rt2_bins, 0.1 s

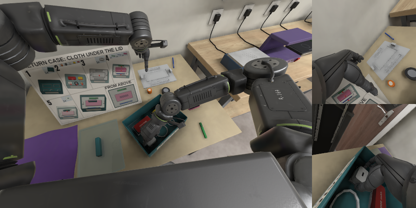R 259 -1 849, -4 7 -100, -57 82 8, 32, tips 13 9 104, 12 70 106, 6 36 56, -9 35 49, -19 34 45. L 571 -15 1020, 0 0 -100, -100 0 0, 81, tips 13 10 103, 18 -89 104, 3 -90 105, -11 -90 102, -24 -88 86. Base. Camera 124 -9 1348, 54 -7 -84, -12 -99 0

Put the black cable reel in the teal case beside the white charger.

0 128 128 128 128 128 128 154 128 128 128 128 128 128 128 128 129 128 128 128 128 128 128 128 128 128 128 128 128 0 128 128 128 128 128 128 128 128 128 128 128 128 128 128 128 128 128 128
